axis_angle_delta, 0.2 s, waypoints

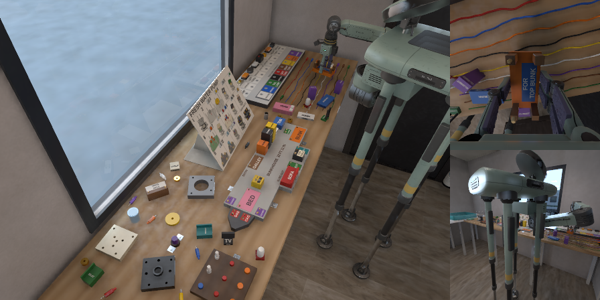R 559 -195 913, 0 0 -100, 11 -99 0, 51. Base. Camera -238 1322 1814, 53 -50 -69, -69 -72 0

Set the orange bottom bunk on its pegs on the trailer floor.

position: 0.0 0.0 0.1; rotation: -0.77 -0.57 0.28 0.1; gripper: 4.3
base: -0.5 1.1 0.0
